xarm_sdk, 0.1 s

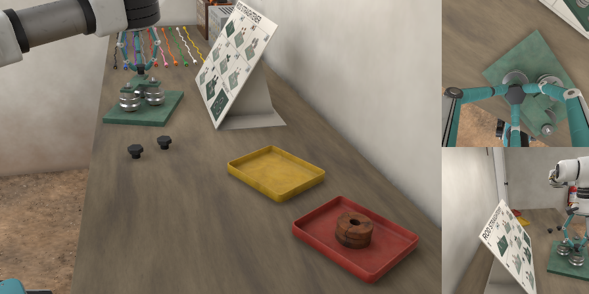R 601 101 110, 0 0 -100, -38 -92 0, 24, tips 0 -18 198, 16 9 198, -16 10 199. Base. Camera 72 -1002 465, 53 71 -46, 80 -60 0
arm.set_servo_cartesian([601.3, 100.8, 109.9, -179.9, -0.2, -22.4])
arm.set_gripper_position(119)
arm.move_thumb(0.0, -18.4, 198.0)
arm.move_index(16.1, 9.5, 198.4)
arm.move_middle(-16.1, 9.5, 198.7)
base.move(0.0, 0.0, 0.0)

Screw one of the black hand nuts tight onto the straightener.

arm.set_servo_cartesian([601.2, 100.3, 109.9, -180.0, -0.2, -57.9])
arm.set_gripper_position(101)
arm.move_thumb(0.0, 7.5, 188.0)
arm.move_index(-18.9, -9.5, 181.4)
arm.move_middle(17.9, -12.4, 180.7)
base.move(0.2, 0.0, 0.0)
